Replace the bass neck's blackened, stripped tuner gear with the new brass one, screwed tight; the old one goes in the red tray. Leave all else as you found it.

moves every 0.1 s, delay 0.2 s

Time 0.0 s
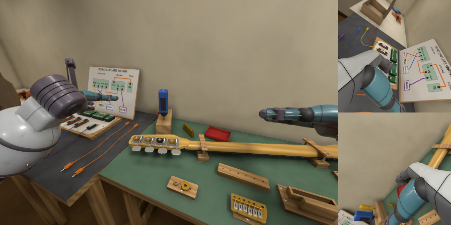C526 R569537330425518564566533568119t521486652i530630654m506630655e635602209 L427552384536538585591468476119t521513652i530370654m506370654e356597296 E533526

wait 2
R499500501500499499500
R497500503500498497500
R496501504499496495500
R495501506499495493500
R494501507499494491500
R492501508499492489500
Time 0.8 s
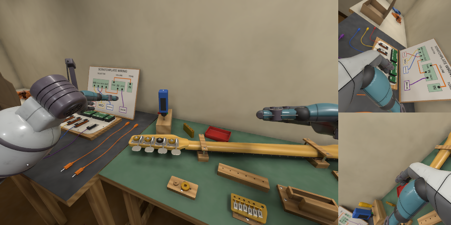C526 R567538332423525559564528572119t521486652i530630654m506630655e636600211 L427552384536538585591468476119t521513652i530370654m506370654e356597296 E533526

R491501509498490488500
R490501509498489487500
R500500500500500500500
hold
hold
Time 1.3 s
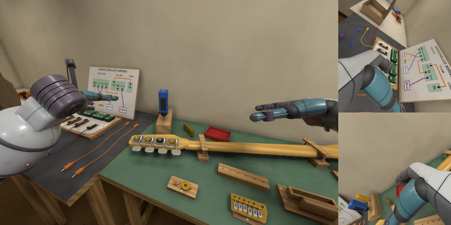C526 R565539334422533553561523576119t521486652i530630654m506630655e638596215 L427552384536538585591467476119t521513652i530370654m506370654e356597296 E533526

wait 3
Re507490493
Re515477486
R500501501
hold
hold
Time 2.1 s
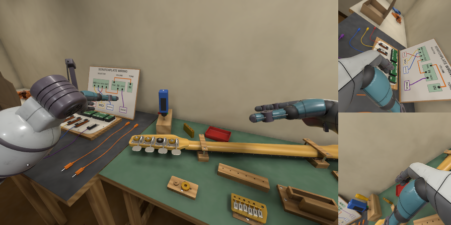C526 R565539334422534553561523576119t521486652i530630654m506630655e638595215 L427552384536538585591467476119t521513652i530370654m506370654e356597296 E533526

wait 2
B499500500
B490500500
R501500500 B475500501
B461500501
B456500501
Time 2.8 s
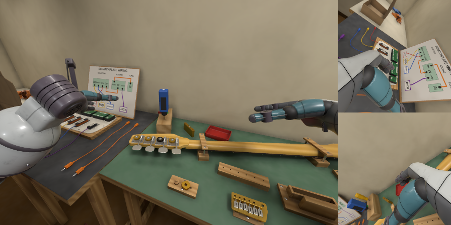C526 R564540334422533552561524576119t521486652i530630654m506630655e636595213 L427552384536539585592468476119t521513652i530370654m506370654e355597294 E533526

B461500501
B476500501
hold
hold
hold
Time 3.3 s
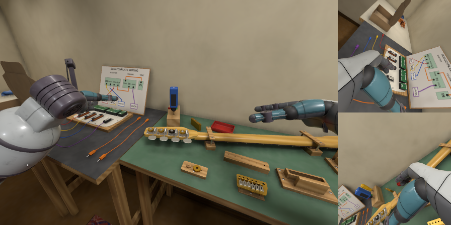C526 R565539334422533553561523576119t521486652i530630654m506630655e638596215 L427552384536538585591467475119t521513652i530370654m506370654e356597296 E533526

hold
hold
hold
hold
hold
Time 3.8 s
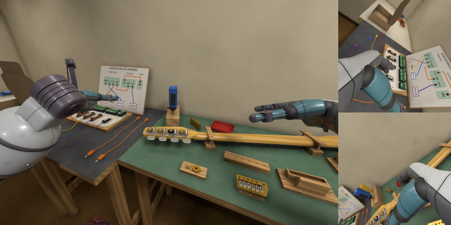C526 R565539334422533553561523576119t521486652i530630654m506630655e638596215 L427552384536538585591467476119t521513652i530370654m506370654e356597296 E533526

hold
hold
Re505493496
Re513480488
Re518471483
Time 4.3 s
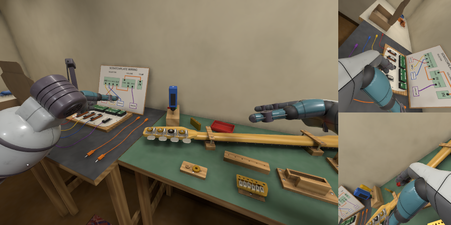C526 R564539334422533553561523576119t521486652i530630654m506630655e638594214 L427552384536538585591467476119t521513652i530370654m506370654e356597296 E533526

Re519467481
Re517467482
Re515467483
Re513467484
Re512468485
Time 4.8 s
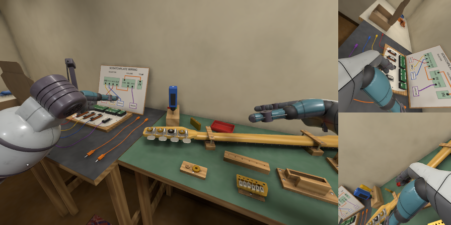C526 R564539334422533553561523576119t521486652i530630654m506630655e647578205 L427552384536538585591468476119t521513652i530370654m506370654e356597296 E533526

Re510468487
Re509469488
Re508469488
Re507470488
Re504475492
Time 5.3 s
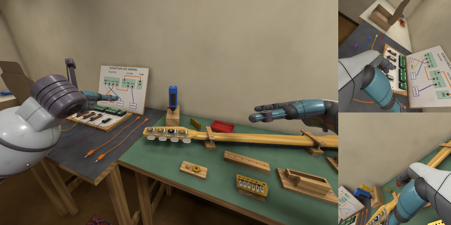C526 R564539334422533553561523576119t521486652i530630654m506630655e653562198 L427552384536538585591468476119t521513652i530370654m506370654e356597296 E533526

hold
hold
hold
hold
hold
R503497505501495495500
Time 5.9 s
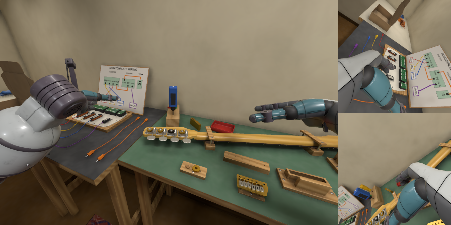C526 R565539334422534553561523576119t521486652i530630654m506630655e654555196 L427552384536538585591468476119t521513652i530370654m506370654e356597296 E533526

R506494510502490490500
R507491512502487488500e500485509
R507491512502487487500e500485510
R507491512503487487500e499487512
R506491511503487487500
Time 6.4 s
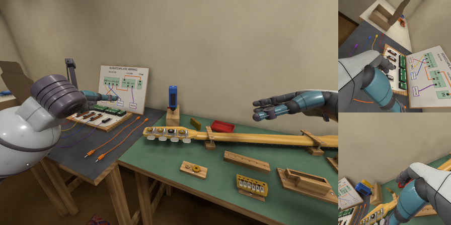C526 R567537338421547539548510587119t521486652i530630654m506630655e654550200 L427552384536538585591468476119t521513652i530370654m506370654e356597296 E533526

R506491511502487488500
R506492512502487488500
R506492512503487487500
R506492512503488487500
R505491512502488487500
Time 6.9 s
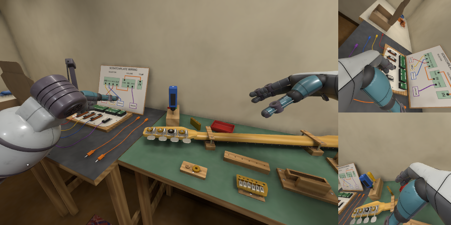C526 R570533343425562524529498596119t521486652i530630654m506630655e652546209 L427552384536538585591468476119t521513652i530370654m506370654e356597296 E533526

R505491512502487487500
R505492511503487487500
R505492511503488487500
R505491511502488488500e492486523
R505491511502487488500e491485523
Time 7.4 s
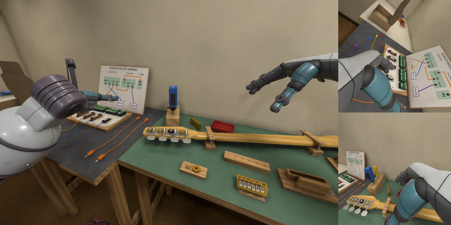C526 R574530349438578511505489599119t521486652i530630654m506630655e648542221 L427552384536538585591468476119t521513652i530370654m506370654e356597296 E533526

R504492512502487487500
R504492512503487487500
R505493511503488487500
R505492510503488487500
R504492510502487487500
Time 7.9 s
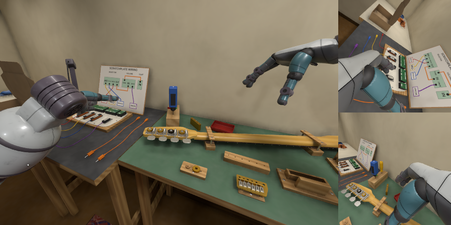C526 R577526355458591502476487596119t521486652i530630654m506630655e643536234 L427552384536538585591468476119t521513652i530370654m506370654e356597296 E533526

R503492511502487487500
R504492511502488487500
R504493511502488487500
R504493510503487487500
R504493510503487487500e487481515
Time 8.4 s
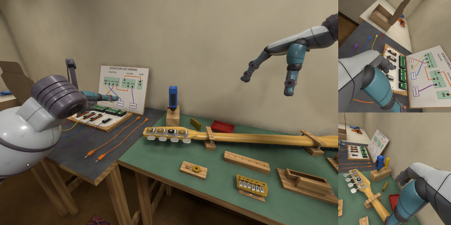C526 R580522360478598498454491588119t521486652i530630654m506630655e636528245 L427552384536538585591468476119t521513652i530370654m506370654e356597296 E533526

R504493510502488487500
R503493509502489488500
R502496506502493492500
hold
R501500500500500499500
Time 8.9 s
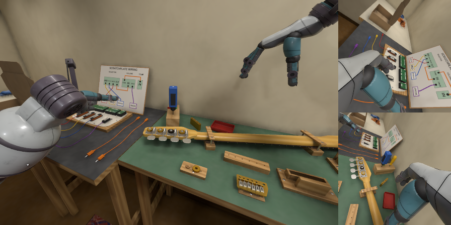C526 R583519365500600500436500577119t521486652i530630654m506630655e630520252 L427552384536538585591467476119t521513652i530370654m506370654e356597296 E533526

hold
hold
B500497505
B501492513
B502486523
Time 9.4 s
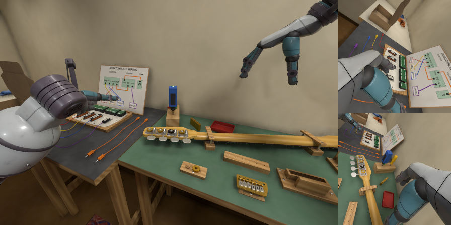C526 R583519365500600500436500577119t521486652i530630654m506630655e630520252 L427552384536538585591467476119t521513652i530370654m506370654e356597296 E533526

B502481532
B503477541
B504472548
B504469554
B504466559
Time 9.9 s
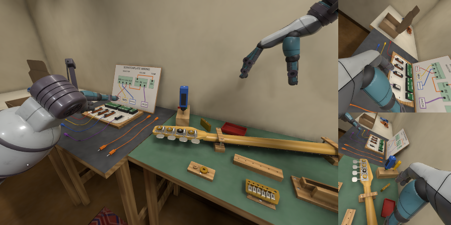C526 R583519365500600500436500577119t521486652i530630654m506630655e630520250 L427552384536538585591467476119t521513652i530370654m506370654e357597299 E533526

B505464562
B505463563
B505463564
B505464563
B505466560
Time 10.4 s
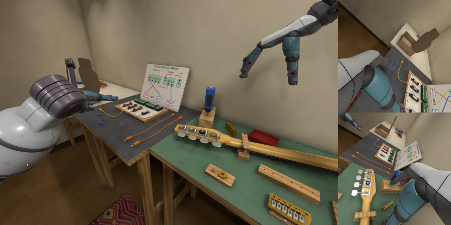C526 R583519365500600500436500577119t521486652i530630654m506630655e630520253 L427552384536538585591467475119t521513652i530370654m506370654e356597296 E533526

B505468555
B504471549
B503475542
B502480534
B502486526
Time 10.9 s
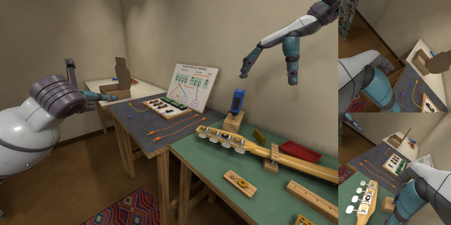C526 R583519365500600500436500577119t521486652i530630654m506630655e629520253 L427552384536538585591467475119t521513652i530370654m506370654e356597296 E533526

B501491516
B500496507
hold
hold
hold
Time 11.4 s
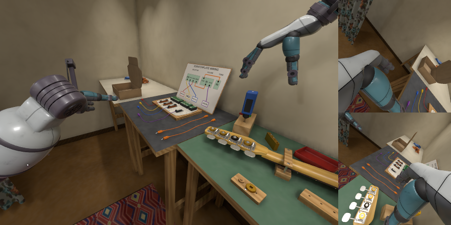C526 R583519365500600500436500577119t521486652i530630654m506630655e629520252 L427552384536538585591468476119t521513652i530370654m506370654e356597296 E533526

hold
hold
E498500
E481500
E451500
E418500
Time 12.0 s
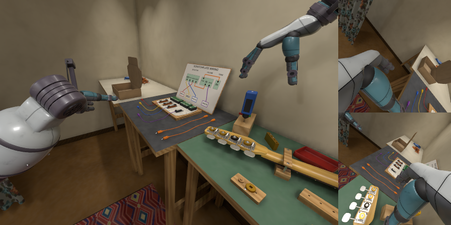C526 R578519368500600500433500574119t521486652i530630654m506630655e629520257 L422552382533538586592468479119t521513652i530370654m506370654e354597290 E531526

E396500
E393500
E411500
E444500
hold
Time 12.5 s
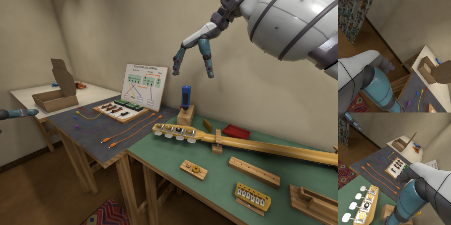C526 R502519387500600500406500534119t521486652i530630654m506630655e599520314 L358552325488538592591468525119t521513652i530370654m506370654e341597213 E503526

hold
hold
hold
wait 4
L501501502
L503501504500501500500
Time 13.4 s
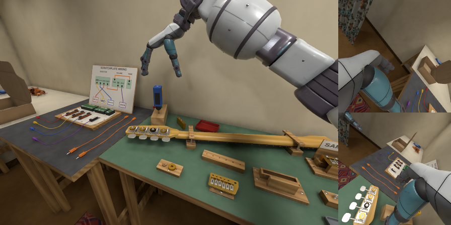C526 R492519386500600500404500528119t521486652i530630654m506630655e594520319 L352552316483538591590468531119t521513652i530370654m506370654e342597203 E499526

L505501506500502499500
L506502508500503499500e502503507
L507503510500503499500e502505508
L508504511500503499500e502504509
L510504513500504499500e502503510
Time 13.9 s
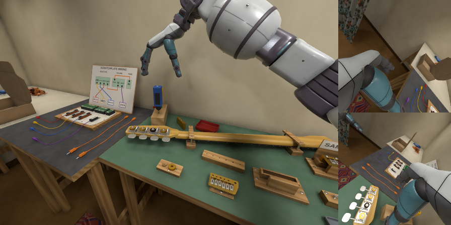C526 R492519386500600500404500528119t521486652i530630654m506630655e594520319 L355553320486538591590466527119t521513652i530370654m506370654e343598206 E499526

L512504515500505499500e502503511
L513504517500505499500e501503512
L515505518500506499500e502503514
L517505520500506499500e502503515
L518505521501507499500e505504516
